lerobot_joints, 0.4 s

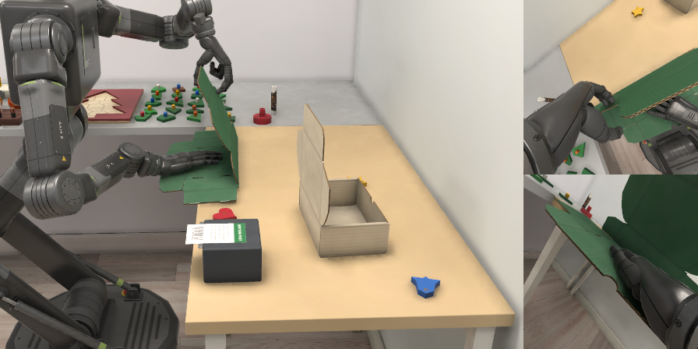R joints 8 33 -68 115 -44 -43 70, 325 1 742, 45 25 -86, 75 42 51, 30, tips 56 104 74, 26 144 97, 4 154 102, -18 145 97, -40 123 84. L joints 67 42 -55 124 70 -103 74, 373 126 986, -36 -13 -92, -93 1 36, 52, tips 15 -13 124, 24 -79 125, 6 -81 125, -10 -40 66, -22 -39 60. Torso joints 296. Base. Camera 428 -1575 1455, 5 91 -40, 100 -5 1
{"right_j1.pos": 8.0, "right_j2.pos": 32.8, "right_j3.pos": -68.0, "right_j4.pos": 115.4, "right_j5.pos": -43.5, "right_j6.pos": -43.3, "right_j7.pos": 69.9, "right_grip.pos": 31, "right_thumb_x.pos": 56.2, "right_thumb_y.pos": 103.7, "right_thumb_z.pos": 74.4, "right_index_x.pos": 26.2, "right_index_y.pos": 143.8, "right_index_z.pos": 96.8, "right_middle_x.pos": 4.1, "right_middle_y.pos": 153.8, "right_middle_z.pos": 101.5, "right_ring_x.pos": -18.2, "right_ring_y.pos": 145.4, "right_ring_z.pos": 96.8, "right_little_x.pos": -40.4, "right_little_y.pos": 123.4, "right_little_z.pos": 84.3, "left_j1.pos": 67.4, "left_j2.pos": 42.1, "left_j3.pos": -55.2, "left_j4.pos": 124.3, "left_j5.pos": 69.9, "left_j6.pos": -103.4, "left_j7.pos": 74.1, "left_grip.pos": 54, "left_thumb_x.pos": 15.1, "left_thumb_y.pos": -13.2, "left_thumb_z.pos": 124.5, "left_index_x.pos": 24.1, "left_index_y.pos": -78.7, "left_index_z.pos": 125.1, "left_middle_x.pos": 6.4, "left_middle_y.pos": -81.1, "left_middle_z.pos": 125.2, "left_ring_x.pos": -9.9, "left_ring_y.pos": -40.1, "left_ring_z.pos": 66.3, "left_little_x.pos": -21.6, "left_little_y.pos": -38.9, "left_little_z.pos": 59.7, "t1.pos": 296.4, "forward.pos": 0.0, "left.pos": 0.0, "turn_left.pos": 0.0}

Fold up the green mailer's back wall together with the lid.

{"right_j1.pos": 8.8, "right_j2.pos": 32.8, "right_j3.pos": -68.6, "right_j4.pos": 114.9, "right_j5.pos": -40.8, "right_j6.pos": -44.1, "right_j7.pos": 68.6, "right_grip.pos": 27, "right_thumb_x.pos": 56.0, "right_thumb_y.pos": 103.4, "right_thumb_z.pos": 74.7, "right_index_x.pos": 27.4, "right_index_y.pos": 140.3, "right_index_z.pos": 99.4, "right_middle_x.pos": 5.2, "right_middle_y.pos": 148.8, "right_middle_z.pos": 106.6, "right_ring_x.pos": -16.9, "right_ring_y.pos": 141.2, "right_ring_z.pos": 101.9, "right_little_x.pos": -39.5, "right_little_y.pos": 120.5, "right_little_z.pos": 88.0, "left_j1.pos": 63.8, "left_j2.pos": 47.7, "left_j3.pos": -62.9, "left_j4.pos": 134.0, "left_j5.pos": 73.4, "left_j6.pos": -98.8, "left_j7.pos": 82.7, "left_grip.pos": 54, "left_thumb_x.pos": 15.2, "left_thumb_y.pos": -13.2, "left_thumb_z.pos": 124.5, "left_index_x.pos": 23.6, "left_index_y.pos": -79.4, "left_index_z.pos": 125.0, "left_middle_x.pos": 6.4, "left_middle_y.pos": -80.6, "left_middle_z.pos": 125.2, "left_ring_x.pos": -10.2, "left_ring_y.pos": -40.1, "left_ring_z.pos": 66.5, "left_little_x.pos": -21.4, "left_little_y.pos": -39.0, "left_little_z.pos": 59.7, "t1.pos": 296.3, "forward.pos": 0.0, "left.pos": 0.0, "turn_left.pos": 0.0}
